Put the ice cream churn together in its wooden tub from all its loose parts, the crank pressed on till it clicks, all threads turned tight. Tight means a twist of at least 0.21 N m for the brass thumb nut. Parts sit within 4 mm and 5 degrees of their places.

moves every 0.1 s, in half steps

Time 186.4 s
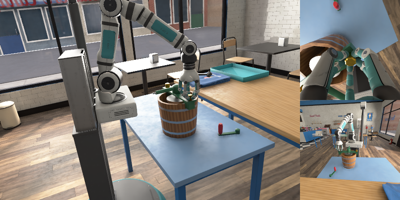C521 R542604517500600500404500474023t500482646i518494646m512517646r488516646l483495646e457485519

hold
hold
Rt500507496i487508492m496491495r509490493l512501494
Rt500503498i494504497m498496498r504495497l506501497
Rt500499500i500500501m500501500r500500501l499500500
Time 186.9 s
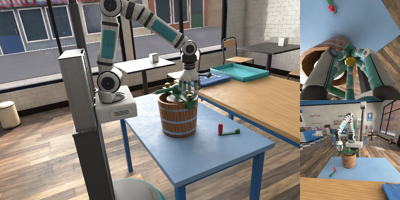C521 R542604517500600500402500481024t500481646i519494647m512517646r488516646l482495646e457485519

R499494498501492498500i501500500r500501500
R499494498501456498500m501500500r500501500
R496496499500418500500t500499500i501500499m501500500r500500499l500500499
R498498499500398500500t500498500i502499500m502501500r500501499l499499500
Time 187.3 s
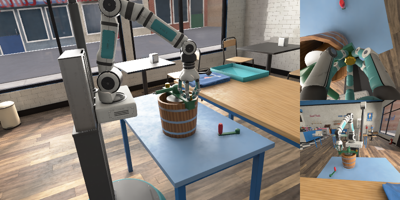C521 R542603517500600500418500442027t500480646i520493647m513519646r487517647l481494646e456485519

R499500498500394500500t500494500i506498500m504505500r497504499l494498500
R499500498500396500500t500493500i506498500m504505500r497505500l492497500
R499500498500396500500m503504500
R498498499500394500500m501501500l496499500
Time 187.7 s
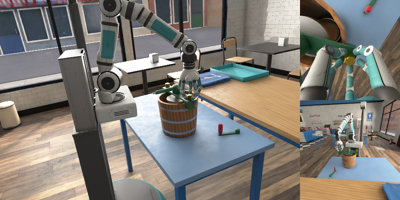C521 R542603517500600500484500401039t500473646i526492647m517523646r484522646l473491646e457485519

R498498499500394500500l499500500
R498498499500396500500
R499500498502396501500
R499500498502396501500
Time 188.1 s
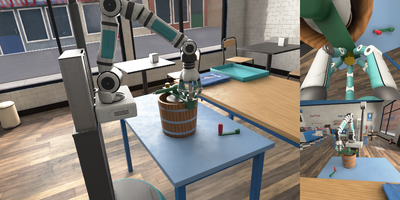C521 R542603517499600500559501419039t500473646i526491647m516523646r484522646l473492646e457485519

R498498499500396500500
R498498499500394500500
R498498499500394500500
R499500498500396500500
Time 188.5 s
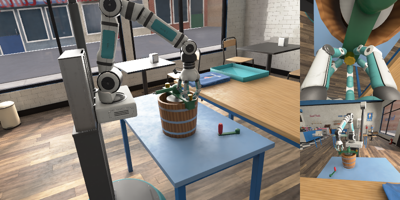C521 R542603517500600500599500486039t500473646i526491647m516523646r484522646l473492646e457485519

R499500498500396500500
R499498498500396500500
R498498499500396500500
R498498499500396500500
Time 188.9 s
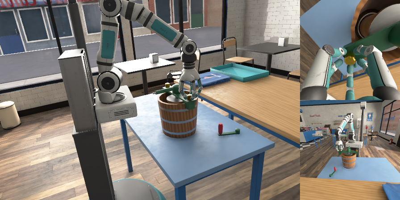C521 R542603517500600499580501560039t500473646i526491647m516523646r484522646l473492646e457485519

R498498499500394500500
R499498498500394500500
R499500498500396500500
R501500498502396501500
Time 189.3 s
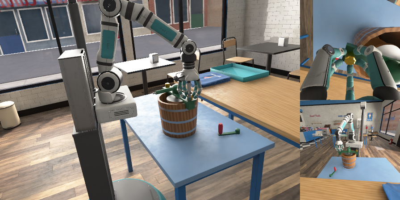C521 R542603517500600499513501599039t500473646i526491647m516523646r484522646l473492646e456485519

R500498500502396501500
R498498499500396500500
R498498499501394498500
R499498498501394498500
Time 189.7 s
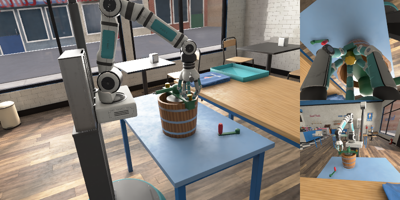C521 R542603517500600500438500579039t500473646i526491647m516523646r484522646l473492646e456485519

R499498498500396500500
R498500499500396500500t500499500i499500499l499500500
R498500499500422500500t500503500i496501499m498498500r502497500l503501500
R499502498500466500500t500506500i493502500m496495500r504494500l506502500
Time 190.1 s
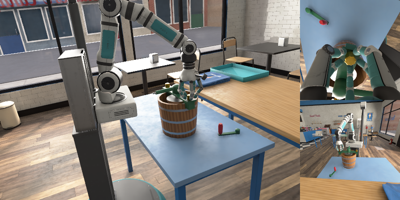C521 R542603517500600500404500526037t500474646i524492646m516522646r484521647l474492646e457485519

R499502498t500510500i490503500m494492500r506492500l509503500
Rt500511500i490504500m494491500r507491500l511503500
R498500499500528500500t500504500i495502500m497496500r503496500l509503500
R498500499500570500500t500498500i500500499m500500499r500500499l505501500
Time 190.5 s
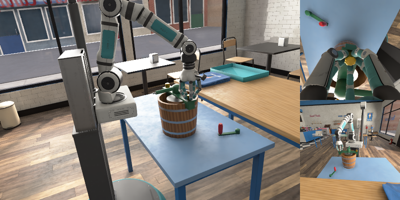C521 R542603517500600500408500540025t500480647i519493648m513517648r489517648l482494648e457485519

R498500499500596500500t500509495i487505493m492489493r508488492l510503494
R498500499500606500500t500521488i472510481m482476482r517475481l525508482
R499500498500606500500t500531479i460514466m476467468r523466467l537511467
R498498499500606500500t500532477i459515462m475465465r524465464l538512465
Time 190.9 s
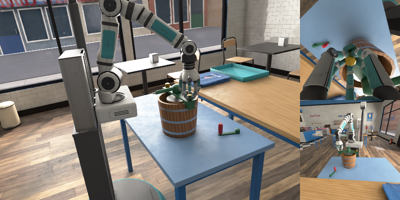C521 R542604517500600500463500593021t500482646i518494647m510516646r490515646l484494646e457485519

R498498499500606500500m477465465l537513465
R498498499500606500500
R498496499500606500500l537514466
R498496499500604500500
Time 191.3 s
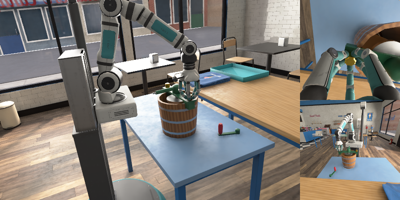C521 R542604517499600500541500591020t500482646i518494646m510516646r490515646l484494646e457485519

R498496499500604500500
R498496499500606500500
R499496502498606499500
R499496502498606499500m479464465l536515466
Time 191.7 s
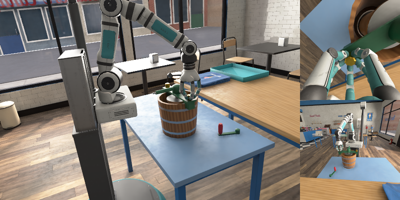C521 R542604517499600499594501534020t500482646i518494646m510516646r490514646l484494646e457485519

R499496502500606500500
R500496500501604498500
R500496500500604500500
R499496502500606500500
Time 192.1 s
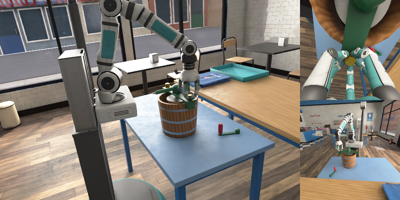C521 R542604517499600500590501457020t500482646i518494646m510516646r490515646l484494646e457485519

R502496501500606500500
R502496501498604499500
R502496501498578499500i459514462m480464465r523465465
R502496501500536500500
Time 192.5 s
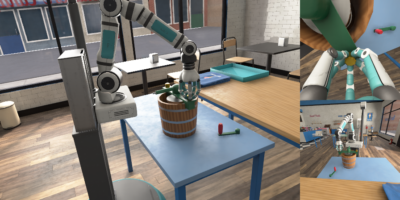C521 R541604517499600500547500412020t500482646i517494646m510516646r490515646l484494646e457485519

hold
hold
R502496501500538500500
R502496501500576500500
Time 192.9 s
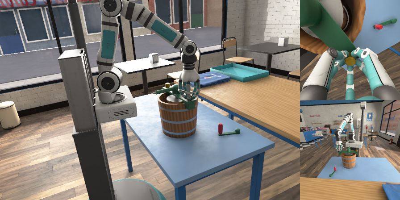C521 R541604517499600500527501404020t500482646i517494646m510516646r490515646l484495646e457485519

R502496501500590500500
R502496501500586500500
R502496499500554500500m479464465r521464465
R501496498500520500500t501531477i462518463m477466466r518462465l539507466
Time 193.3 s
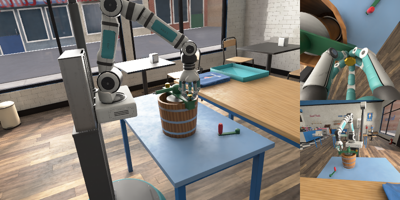C521 R542604517499600501478500402020t500482646i514489646m514512646r495518646l483500645e457485519

Rt501530477i463521464m475468467r516461465l539504466
hold
R500494500501504498500i463522464m474469467r514460466l540503466
R500494500501536498500t501530477i464523463r514460465
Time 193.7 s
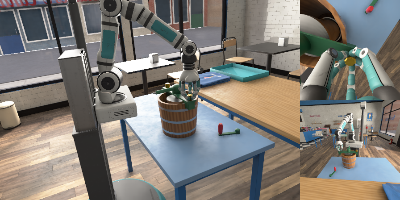C521 R542604517500600501472501404020t500482646i515489646m514512646r495517646l483499645e457485519

R501496498500572500500t501530478i464524463r513459465l540502466
R501494498500590500500t501530478m473470467l540500466
R501494498500588500500t501530478i465526463m472471467r512458465l541499466
R501494498500556500500t501530477i466528463r509457465l541496466
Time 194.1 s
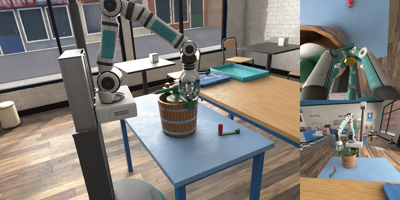C521 R542604517499600501423500436021t500482646i513487645m517509645r498518645l483502645e457485519

R501494498t501530477i467530463m469474467r507456465l541493466
Rt501530478i467532463m467476468r506455465l541490467
Rt502530478m466477468r505455465l541488467
Rt501524484i470528470m473478475r510461469l535493474
Rt500509496i488508493m490492494r503485493l512499494
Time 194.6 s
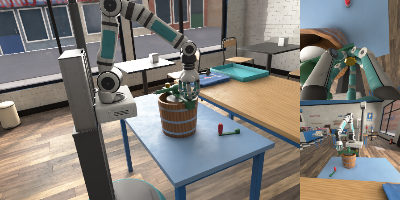C521 R541604517499600501421500438021t500482646i513486645m517509645r498518645l484502645e457485519

R501492498t500499500i500500501m501500500r500500501l500501500
Ri501500500r499500500l500499500
Rt500500499m500501499l500499499
R501496498t500500499i501501499r498499499l500498499
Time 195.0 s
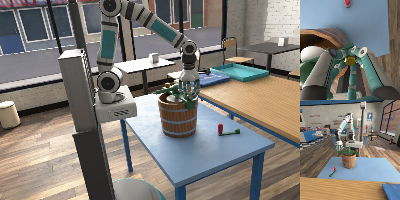C521 R542604517500600501421500439026t500480646i514485646m519510646r497521646l481503646e457485519

Rt500498499i503500499m501502499r497500499l499498499
Rt500493500i510501500m502508500r492504499l494494500
Rt500489500i513502500m501512501r487505499l489492500
Rt500492501i511504501m500511502r486504500l489488501
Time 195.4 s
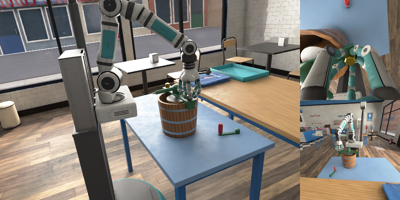C521 R542603517500600501421500439035t500474646i522487645m520516645r491524645l476498645e457485519

Rm499507501r492501501l495492501
R499496498i503503501m499504501l499496502
R499478498m499502500r500499501
R501458498
